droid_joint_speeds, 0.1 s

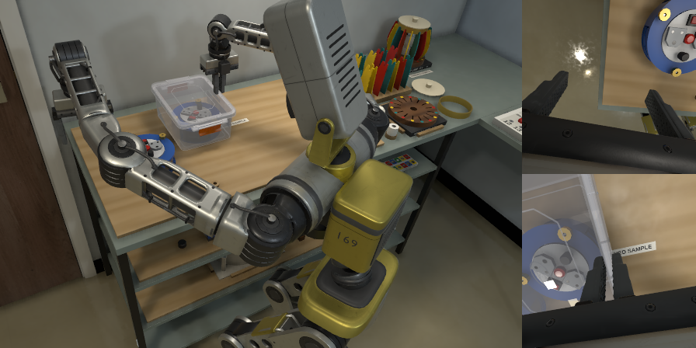R joints 102 36 -98 58 -81 94 46, 573 -291 951, 0 0 -100, -41 -91 0, 10. L joints 104 17 -84 42 91 -106 -7, 591 189 1031, 1 0 -100, -54 -84 -1, 100. Torso joints 332. Base. Camera -215 681 1705, 39 -64 -66, -81 -58 7

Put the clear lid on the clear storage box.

[0.00, -0.01, -0.01, 0.00, -0.01, 0.01, 0.00, 0.78, 0.00, 0.00, 0.00, 0.00, 0.00, 0.00, 0.00, 0.09, 0.000, 0.000, 0.000, 0.00]
